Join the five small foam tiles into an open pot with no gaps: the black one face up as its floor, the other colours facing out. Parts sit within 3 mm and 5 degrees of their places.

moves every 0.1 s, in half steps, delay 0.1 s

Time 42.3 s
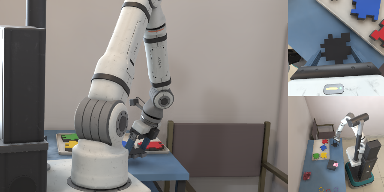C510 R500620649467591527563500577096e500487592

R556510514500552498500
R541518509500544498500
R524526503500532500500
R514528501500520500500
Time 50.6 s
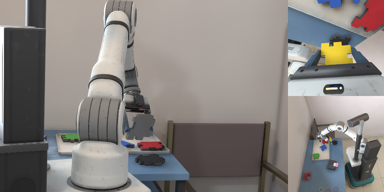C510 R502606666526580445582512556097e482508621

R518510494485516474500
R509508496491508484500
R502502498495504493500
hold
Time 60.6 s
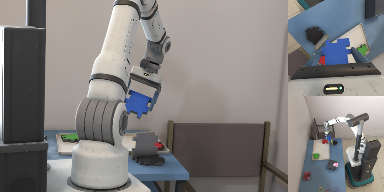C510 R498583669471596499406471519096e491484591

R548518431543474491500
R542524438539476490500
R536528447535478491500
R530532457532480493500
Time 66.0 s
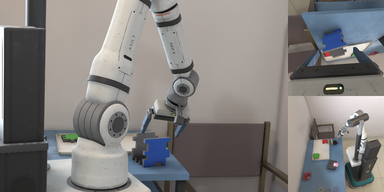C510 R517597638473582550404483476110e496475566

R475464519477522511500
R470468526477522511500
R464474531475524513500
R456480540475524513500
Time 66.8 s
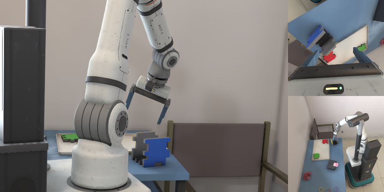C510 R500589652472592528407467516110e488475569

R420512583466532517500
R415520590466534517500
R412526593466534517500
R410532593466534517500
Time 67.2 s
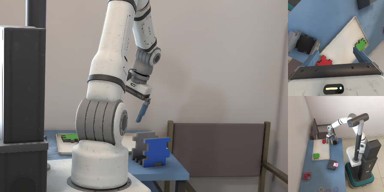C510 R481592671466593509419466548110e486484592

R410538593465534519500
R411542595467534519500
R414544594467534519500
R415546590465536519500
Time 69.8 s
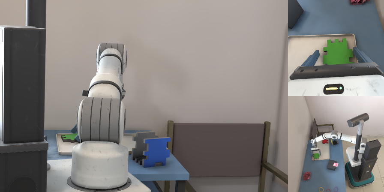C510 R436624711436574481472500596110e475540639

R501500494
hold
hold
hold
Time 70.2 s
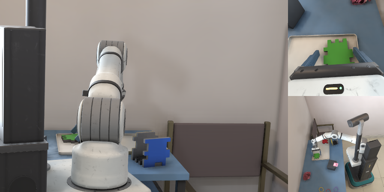C510 R437624710436574482472500596110e476538639

R503500503500500500496
R505500505
R508504508
R507510506
R505512505
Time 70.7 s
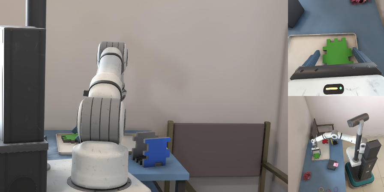C510 R438625711436574481472500596106e476540639

R502508502
R502504500
hold
R500500500500498502490
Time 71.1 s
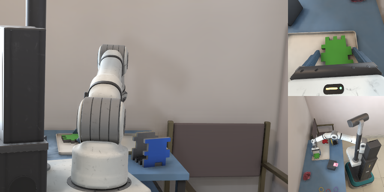C510 R438626712436574481472500596106e476541640

hold
R500500500500500500500
R500500500
hold
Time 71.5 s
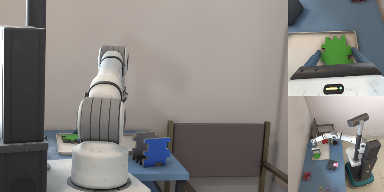C510 R438627712435574481472500596097e477542640

hold
hold
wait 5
R500498498501500494500
R503494495505500489500
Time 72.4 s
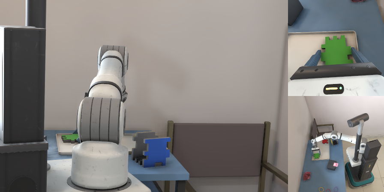C510 R438627712436575481472500596096e476541640

R507484485506498481500
R515476477510498472500
R527468463513496462500
R536460449516496456500
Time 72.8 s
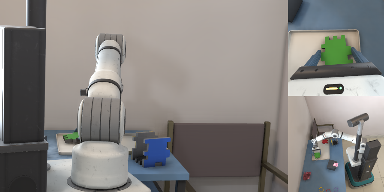C510 R441623707452587486471499596096e473527634

R550454433516496454500
R556452420516494454500
R565452410514494454500
R570454405514496454500
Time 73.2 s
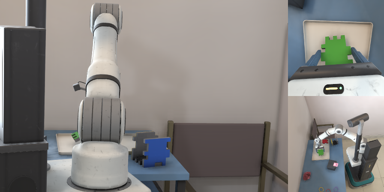C510 R451615694477597495467497594096e471509622

R575456400514496454500
R578456396514496454500
R578460398514496456500
R575466402513494458500
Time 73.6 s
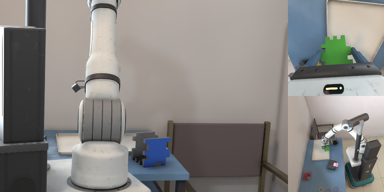C510 R467606674509599507464497593096e470490602

R571474409513494458500
R567480419513496460500
R563488428511498459500
R561494438511498459500
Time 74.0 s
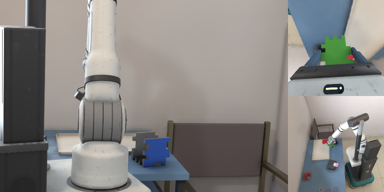C510 R482601656535592518460497591096e470480585

R554502448513498460500
R547508461513498462500
R536512475512496466500
R527512488512496472500
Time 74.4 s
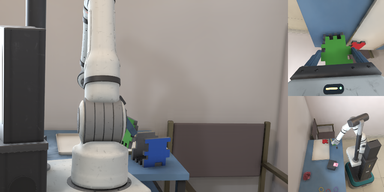C510 R492602647558577527458500591096e469478581

R515510495511496480500
R508506500507498487500
R504504501
R502502498500500498500
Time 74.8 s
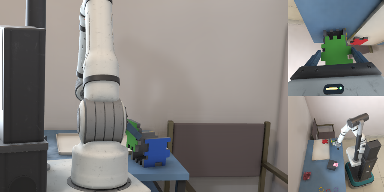C510 R495604646566567533456500590096e466481587

hold
hold
R502506500
R502514502
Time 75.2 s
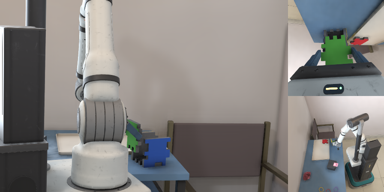C510 R496604646566567533456500590096e466481587

R503528503500502498500
R505538503
R506542501
R506536501500500498500
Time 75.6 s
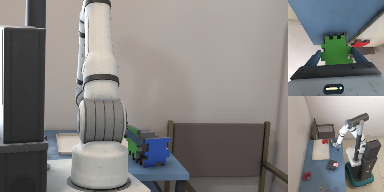C510 R496610646567566533456500590096e465484593

R504528499
R502520500
R500512500
R500506500
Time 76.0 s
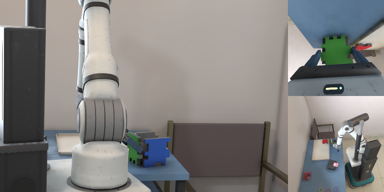C510 R497615647568566533456500590096e464488599

R500504500
hold
hold
hold
R500500500500500500510
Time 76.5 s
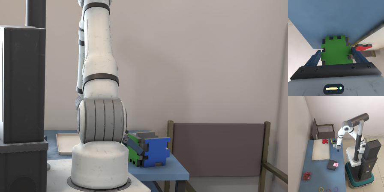C510 R497616647568566533456500590096e464489600

hold
hold
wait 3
R496500499
R493500496
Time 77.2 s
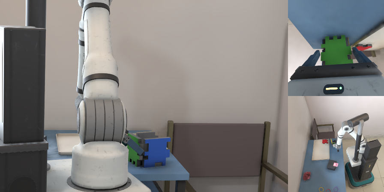C510 R497616647568566533456500590106e463489600

R485502493497500503500
R482508490496500507460
R482516490493502513460
R484526490490502518460
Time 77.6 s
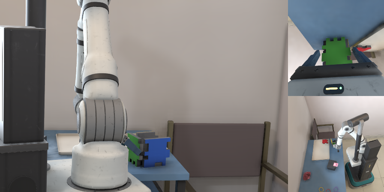C510 R494617645566568531456501590106e463489599

R489534494488500526500
R495538497487500530460
R502534502488500528460
R505526505491500523465
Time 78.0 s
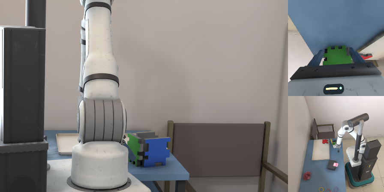C510 R492623644555580525457501590080e466489600

R509514506495500513500
R513506505498500508500
R515502507
R517500508
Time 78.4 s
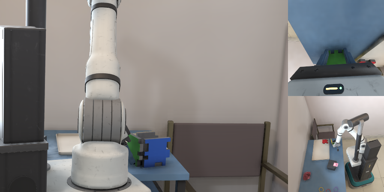C510 R494627645545587521457500590044e471489601

R517500508
R515500507
R515500505
R513500505
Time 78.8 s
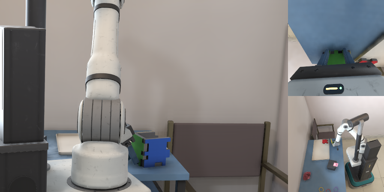C510 R498627647545587521457500590045e473489602

hold
R505500503
hold
hold
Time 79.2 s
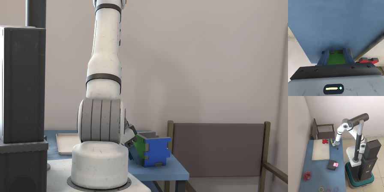C510 R499627648545587522457500590045e474490602

hold
R495496497500500500540
R491492496498500500540
R481486492498498500540
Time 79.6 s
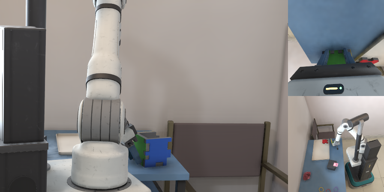C510 R499627647545587521457500590051e474489602

R473482492496494501540
R463478492491490504540
R456474494487486505537
R452474502484482507500
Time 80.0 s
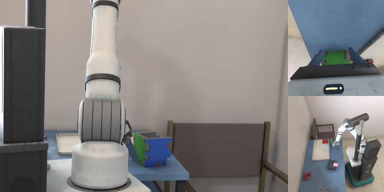C510 R493623646543588519452504588087e472487598

R452474512482480508500
R449476526479478512500
R449478536479476512500
R452482549477474511500
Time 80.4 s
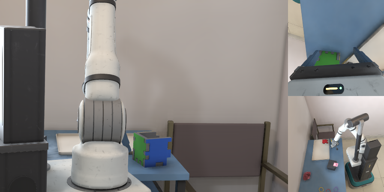C510 R482618649535593513440512579110e469484593

R454484560475472511500
R460486571472470514500
R471486577472468516500
R490488584472466516500
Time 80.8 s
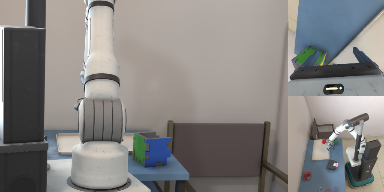C510 R473614661525597501424519562110e468487598

R509492588470464516500
R536498586469464518500
R560500581469464518500
R581504569470464516500
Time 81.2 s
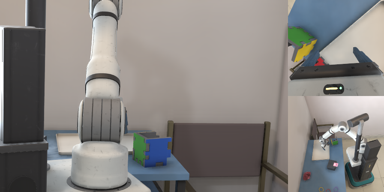C510 R478613681514597483408519533110e473501616

R593506559470464516500
R602510549470464516500
R604512539472466516500
R592514528472468514500
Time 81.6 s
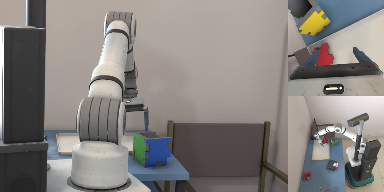C510 R495614691510594467401514508110e482515627

R579516522473468512500
R559516513477472511500
R539514507481478510500
R522508503486484507500
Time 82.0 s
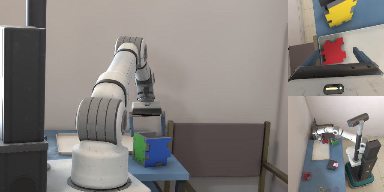C510 R511617695510587451401502485110e491537637

R512506503491488504500
R504502501496494501500
hold
hold
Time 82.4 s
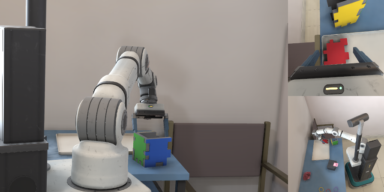C510 R512618696511585448402500479110e492542638

hold
R501510496
R504522491
R504530491500498500500
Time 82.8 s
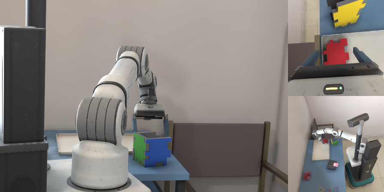C510 R512619695511585448402500479110e492541638

R504530493
R499522496
R495512497
R486504497
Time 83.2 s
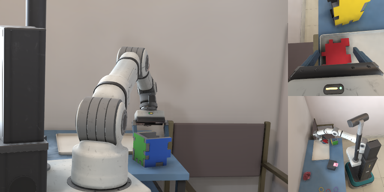C510 R513625694511585448402500479110e492542639

R480500496
R482500496
R486500497
hold
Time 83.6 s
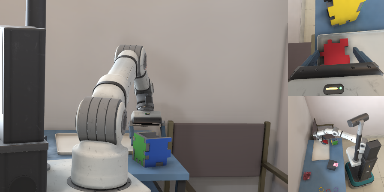C510 R509625693512585448402500478110e490540638

hold
hold
R501500504500502500496
R500500508
R502504511500502500500
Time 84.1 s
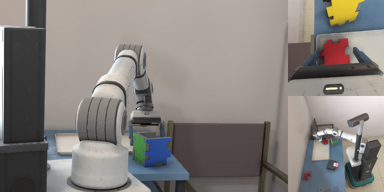C510 R509625693511585448402500479110e490541638

R502508511500502500500
R503510507
R501510504
hold
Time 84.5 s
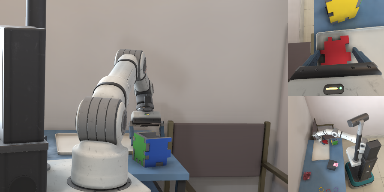C510 R509626695511585448402500480106e491545640

hold
hold
R500500500500500500490
hold
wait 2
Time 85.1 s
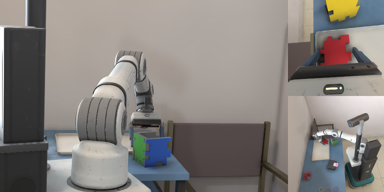C510 R509627695511585448402500480106e491546640

hold
hold
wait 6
R506492499502498502500
R512482501503496505500
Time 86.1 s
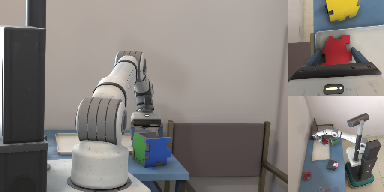C510 R509627695511585448402500480096e491545640

R524472501506490511500
R536468502508484520500
R553460501512476527500
R564458500517472534500
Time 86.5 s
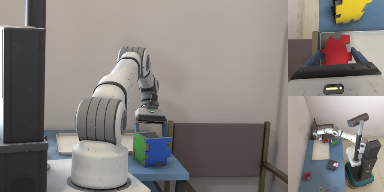C510 R514622696507587452404493473096e494541638

R570458499520466539500
R573466496522464542500
R570470491524462542500
R565472484524462542500
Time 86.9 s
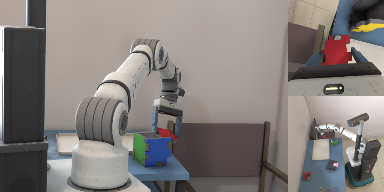C510 R528614696492593463417473450096e505534633

R557474476522462542500
R546480469521462544500
R531482460521462544500
R517482452524462542500
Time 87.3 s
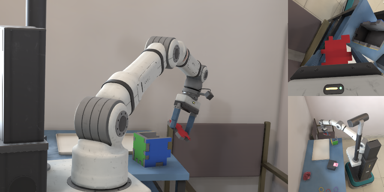C510 R540609692472592473445461426096e517532627

R499484447524462542500
R488488442522462542500
R476492440521462544500
R467494437521462544500
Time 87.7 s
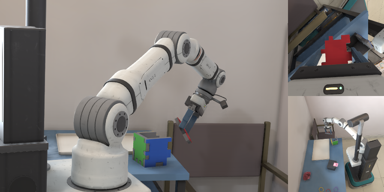C510 R541606681452584476479463410096e524527620

R462498440521462544500
R461500444521462544500
R463504453522464542500
R468504460522466540500
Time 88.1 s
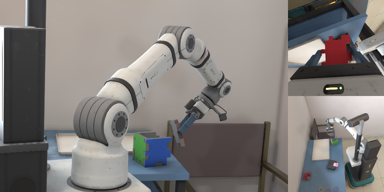C510 R534606669434570472515476404096e526523616

R475504472519470535500
R483506482514476528500
R490504490508484520500
R493502494505490513500
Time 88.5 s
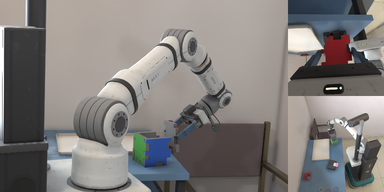C510 R529607662425555465540497409096e528527618

hold
hold
hold
R498506500
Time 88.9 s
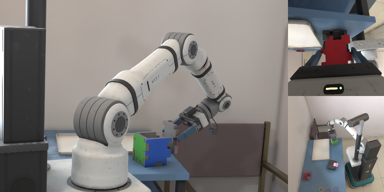C510 R528607661423553463543500410096e528528618

R497512497500498500500
R493520496
R490526498
R490530498500498500500
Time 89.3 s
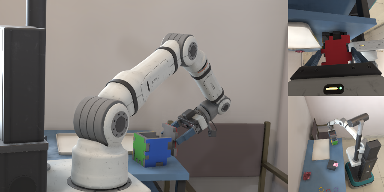C510 R527611661424553463544500410096e528529619

R493530496
R495524497
R497516497
R498510500
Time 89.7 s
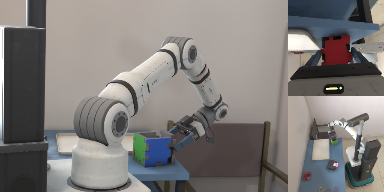C510 R526616660424553462545500411096e528532620

R498506500
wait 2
R500500500
hold
R500500500502500500509
hold
